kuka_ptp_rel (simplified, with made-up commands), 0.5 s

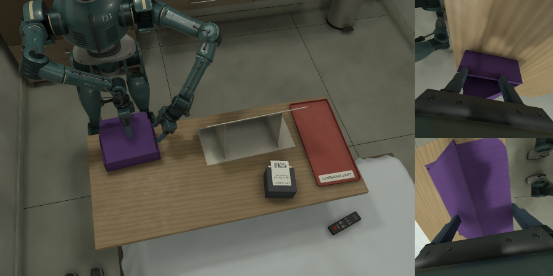R joints 107 -1 -119 92 94 -61 -2, 440 55 924, 21 0 -98, -98 -4 -21, 110. L joints 96 50 -122 94 125 -43 -66, 478 174 881, 3 -54 -84, 100 2 2, 69. Torso joints 405. Base. Camera 1333 138 2283, -48 15 -86, 24 97 4

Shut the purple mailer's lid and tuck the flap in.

R: PTP_REL {A1 -2.18, A2 -1.35, A3 -1.30, A4 -5.78, A5 -2.92, A6 1.05, A7 -2.43}
R: GRIP(94.6)
L: PTP_REL {A1 -0.08, A2 -0.03, A3 0.05, A4 -0.14, A5 0.09, A6 -0.06, A7 -0.13}
L: GRIP(69.7)
